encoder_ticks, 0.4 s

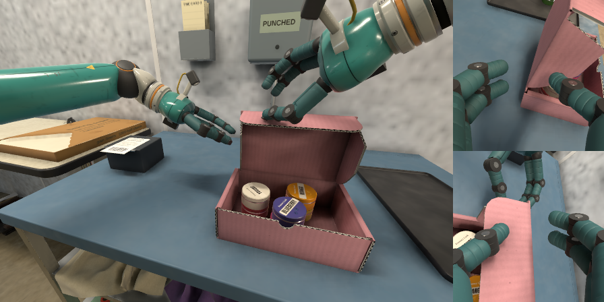R joints 102 59 -92 119 -140 26 -78, 506 35 228, 47 71 -53, 76 -1 65, 40, tips 0 -29 146, 12 28 146, -12 28 146. L joints 51 51 -30 84 -66 62 -146, 547 127 142, 13 -87 -48, -97 -21 12, 41, tips 0 30 145, 12 -28 146, -12 -28 146. Torso joints 463. Base. Head 16 23. Camera 195 26 265, 88 25 -40, 27 -96 0
3212,2721,1006,3397,453,2338,1155,40,0,-29,146,12,28,146,-12,28,146,2632,2631,1705,2999,1291,2759,383,41,0,30,145,12,-28,146,-12,-28,146,463,0,0,2048,2229,2315

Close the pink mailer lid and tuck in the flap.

3187,2723,1023,3421,424,2363,1170,43,0,-32,146,12,28,146,-12,28,146,2754,2563,1634,2748,1329,2865,547,40,0,29,145,12,-28,146,-12,-28,146,462,0,0,2048,2229,2315
